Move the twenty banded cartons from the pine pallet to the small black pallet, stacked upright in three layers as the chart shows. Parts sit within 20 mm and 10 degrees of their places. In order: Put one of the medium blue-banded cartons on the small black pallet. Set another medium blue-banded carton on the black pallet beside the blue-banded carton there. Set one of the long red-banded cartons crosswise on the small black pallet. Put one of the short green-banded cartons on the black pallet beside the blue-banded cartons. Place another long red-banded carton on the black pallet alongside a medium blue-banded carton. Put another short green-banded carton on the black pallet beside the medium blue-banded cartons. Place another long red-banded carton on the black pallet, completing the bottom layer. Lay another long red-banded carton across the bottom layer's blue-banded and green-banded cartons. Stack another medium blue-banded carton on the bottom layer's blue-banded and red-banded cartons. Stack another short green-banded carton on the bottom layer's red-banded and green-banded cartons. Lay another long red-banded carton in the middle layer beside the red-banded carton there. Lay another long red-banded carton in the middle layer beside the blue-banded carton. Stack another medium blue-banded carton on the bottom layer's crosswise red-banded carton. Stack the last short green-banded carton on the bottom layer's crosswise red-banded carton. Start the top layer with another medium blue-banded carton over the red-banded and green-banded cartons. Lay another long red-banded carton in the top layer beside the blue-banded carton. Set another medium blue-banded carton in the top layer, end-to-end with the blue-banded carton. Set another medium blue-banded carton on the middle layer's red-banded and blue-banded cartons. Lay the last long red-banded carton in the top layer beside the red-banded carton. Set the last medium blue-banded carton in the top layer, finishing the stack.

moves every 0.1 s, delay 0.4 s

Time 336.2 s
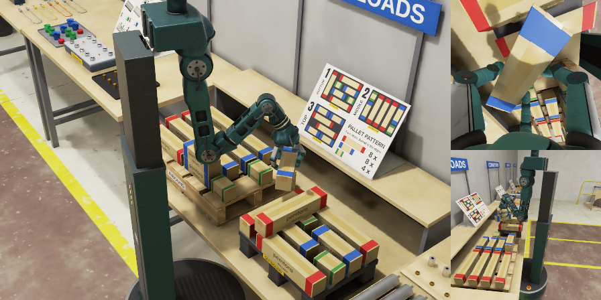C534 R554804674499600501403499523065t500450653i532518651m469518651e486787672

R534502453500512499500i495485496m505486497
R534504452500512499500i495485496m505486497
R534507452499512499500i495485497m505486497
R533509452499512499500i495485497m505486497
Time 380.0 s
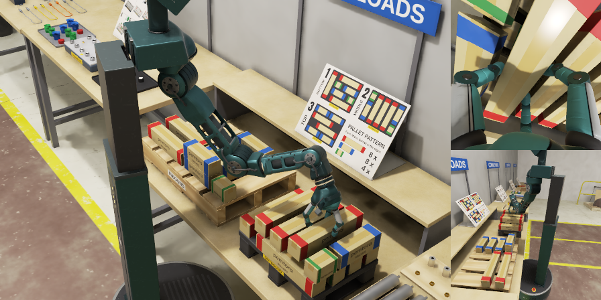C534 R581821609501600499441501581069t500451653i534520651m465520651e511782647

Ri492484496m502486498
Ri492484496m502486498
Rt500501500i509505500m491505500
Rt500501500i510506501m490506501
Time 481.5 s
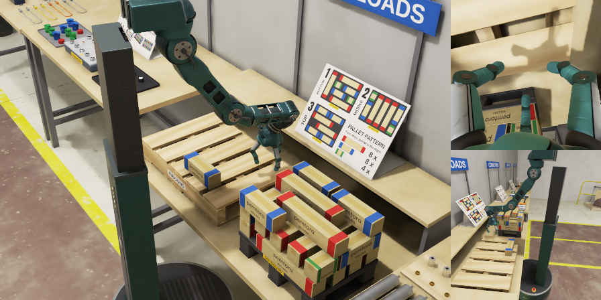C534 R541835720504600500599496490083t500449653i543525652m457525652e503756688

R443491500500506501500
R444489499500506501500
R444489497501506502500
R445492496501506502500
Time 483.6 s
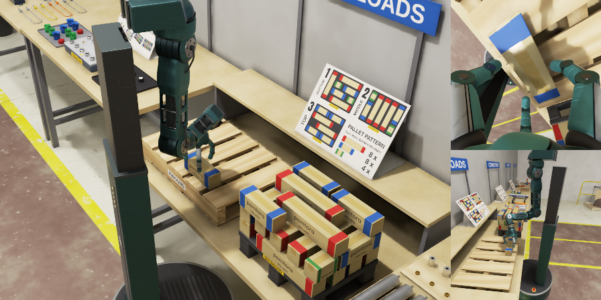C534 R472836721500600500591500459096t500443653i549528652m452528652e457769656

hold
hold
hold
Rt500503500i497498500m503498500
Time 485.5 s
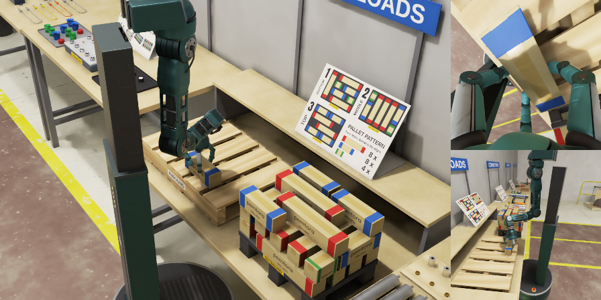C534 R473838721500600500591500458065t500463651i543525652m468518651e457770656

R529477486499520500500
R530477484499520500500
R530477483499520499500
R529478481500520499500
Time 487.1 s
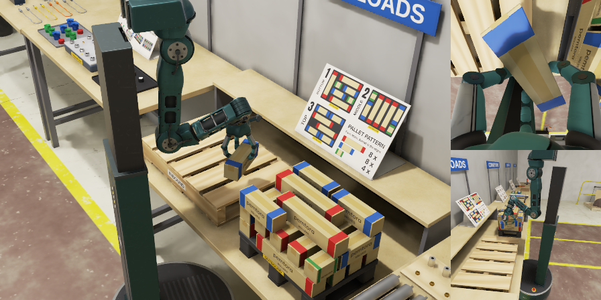C534 R512804692499600501504501400062t500466651i544525653m471517651e452770664

R520483471499520499500
R520484469499520499500
R520485468499520499500
R520488466500520500500
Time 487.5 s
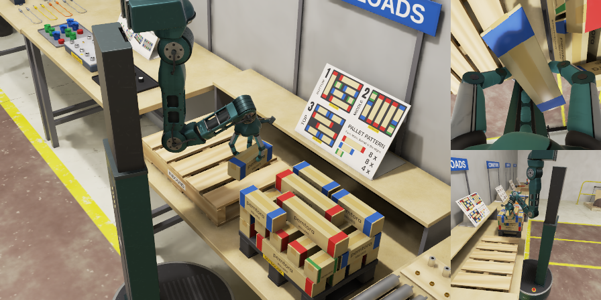C534 R521796680500600501476500403062t500466651i544525653m471517651e459770666

R520490464500520500500
R521492461499520500500
R521494459499520500500
R520496458499520500500
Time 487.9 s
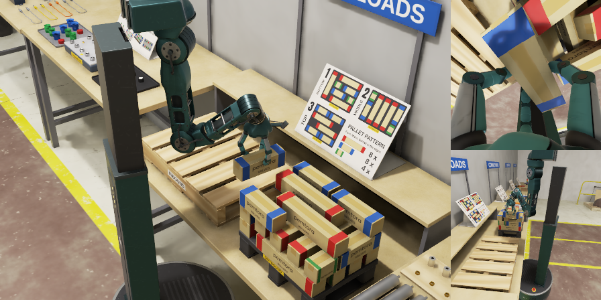C534 R529790668501600500449500414062t500466651i544525653m471517651e467770664

R519497458499520500500
R519498457499520500500
R519498457499520500500
R519498457499519500500
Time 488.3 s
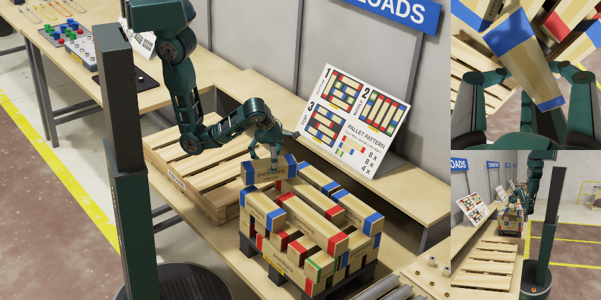C534 R538787652500600501427500432062t500466651i544525653m471517651e476769660

R519498457499519499500
R518498457499520499500
R518499457499520500500
R518499458499520500500
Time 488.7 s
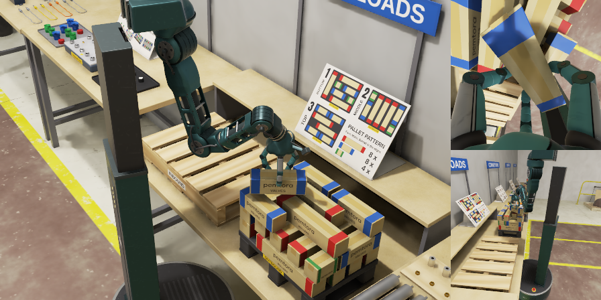C534 R545786634499600501410500456062t500466651i544525653m471517651e483767653

R517500458499520499500
R516501460499520499500
R516502462499520500500
R515503466498520500500
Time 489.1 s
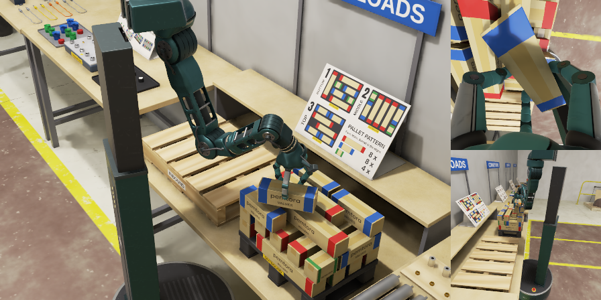C534 R553786616499600501401500483062t500466651i544525653m471517651e490763645

R513505469498519500500
R510507477498516500500
R507508485499513500500
R504507492499509500500
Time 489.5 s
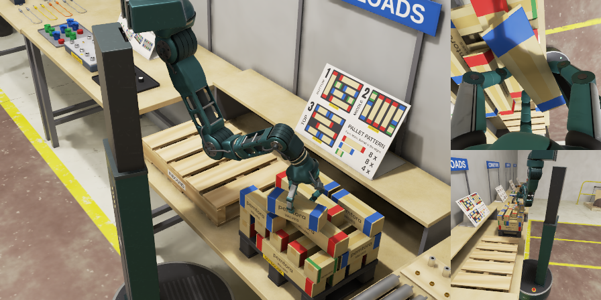C534 R560787599500600501401500512062t500466651i544526653m471517651e496758638

R502505496499506501500
hold
R500500500499501500500
hold
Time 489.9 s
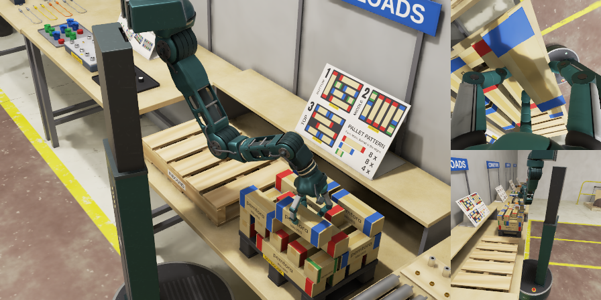C534 R564790588499600500406499535062t500466651i544526653m471517651e500755634

hold
R500504501
R500511501
R500521501
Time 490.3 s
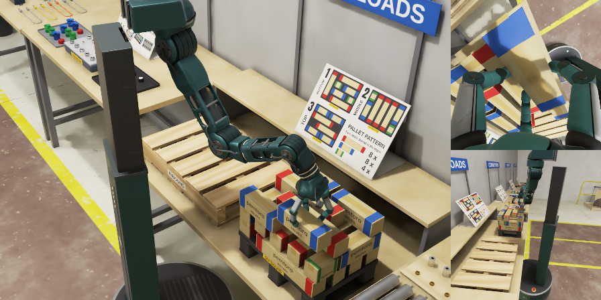C534 R565792587498600499409499540062t500466651i544526653m471517651e501754634

R500528500
R500531500
R500528500
R499521500
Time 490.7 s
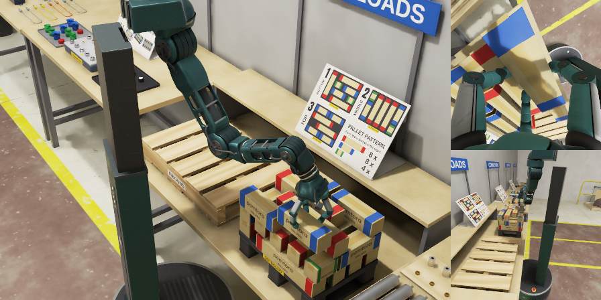C534 R565794587499600499409499540062t500466651i544526653m471517651e500755635

R499514500
hold
R500501501
hold
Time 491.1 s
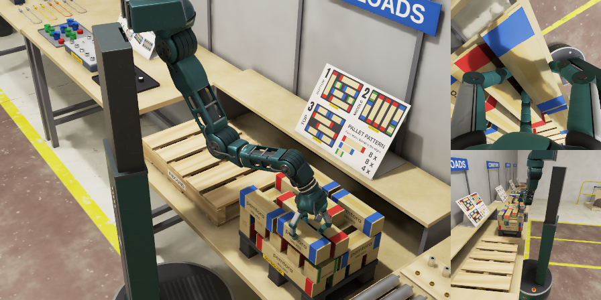C534 R565806587498600499409499540062t500466651i544526653m471517651e499756636

hold
Rt500510497m515491495
R500498500t500504499i476486495m508495498
R500497500t500492501i489494498m495503501
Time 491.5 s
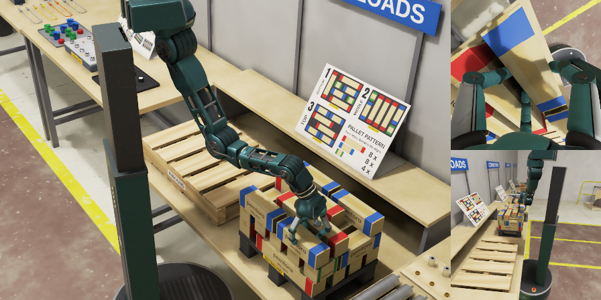C534 R565810587498600499409499540062t500466651i544526653m471517650e498757636

R500496500t500485502i498499500m487508502
R499494500t500484501i499499499m485509501
R499491500t500487500m486508500
R498482501m493504500
R497473502t500499500m499501500
R491464504500501500500
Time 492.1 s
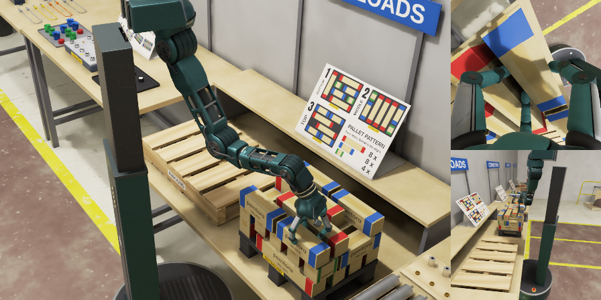C534 R565809587498600499409499540070t500460652i544526653m467519652e498756636

R485460505501501500500t500502500m502499500
R481459506501501500500
R480461507501501500500t500501500
R482468507500501501500
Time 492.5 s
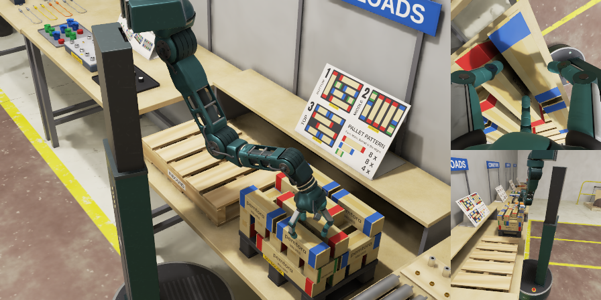C534 R564802587499600499409500540087t500447652i544525652m455526652e498756636

R485475506500501501500
R488484505500501501500
R491490504500501501500
hold
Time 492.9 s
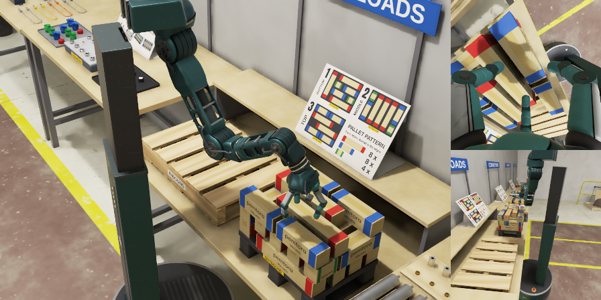C534 R557785590500600499409500542085t500449652i544525652m456525652e496757636

hold
hold
hold
hold
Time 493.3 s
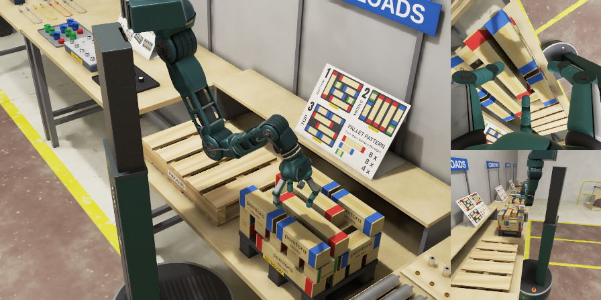C534 R552778592499600498410500543084t500450652i544525652m456525652e496758636

hold
hold
hold
hold
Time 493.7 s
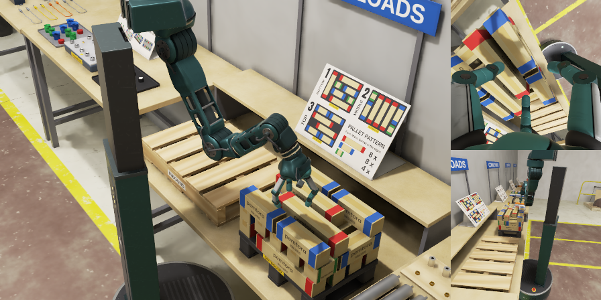C534 R552778592499600499410499543084t500450652i544525652m456525652e496758636

hold
hold
hold
hold
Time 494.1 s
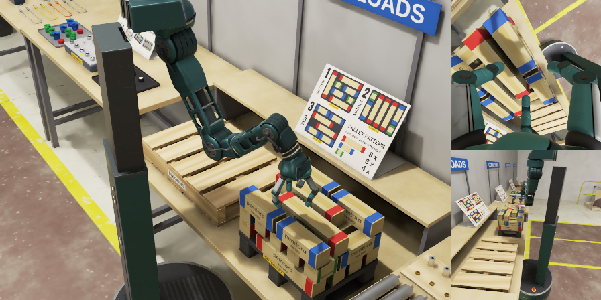C534 R552778592499600499410499543084t500450652i544525652m456525652e496758636

hold
hold
hold
hold
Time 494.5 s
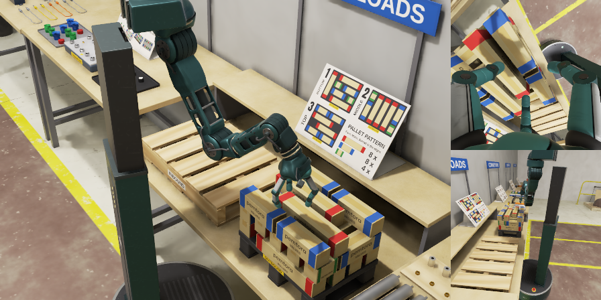C534 R552778592499600499410499543084t500450652i544525652m456525652e496758636

done
